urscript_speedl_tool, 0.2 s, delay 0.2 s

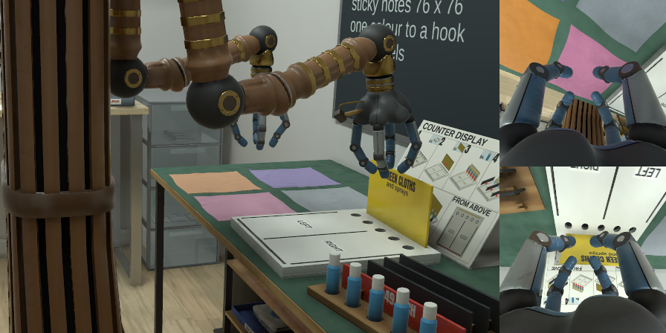R 328 340 1530, 18 98 9, 35 -14 93, 44, tips 0 -32 178, 32 0 178, 0 32 179, -32 0 178. L 40 370 1925, 0 100 0, 100 0 9, 60, tips 0 40 179, 40 0 179, 0 -40 179, -40 0 179. Base. Camera 548, 1 23 97, 100 -4 0

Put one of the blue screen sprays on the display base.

speedl(in_tool([0.020, -0.164, -0.032, -0.20, -0.15, -0.12]), a=5) # right
rq_move(197) # right
set_thumb([0.000, 0.000, 0.000]) # right
set_index([0.000, 0.000, 0.000]) # right
set_middle([0.000, 0.000, 0.000]) # right
set_ring([0.000, 0.000, 0.000]) # right
speedl(in_tool([0.000, 0.000, 0.000, 0.00, 0.00, 0.00]), a=5) # left
rq_move(176) # left
set_thumb([0.000, 0.000, 0.000]) # left
set_index([0.000, 0.000, 0.000]) # left
set_middle([0.000, 0.000, 0.000]) # left
set_ring([0.000, 0.000, 0.000]) # left
set_base([0.000, 0.000, 0.00])
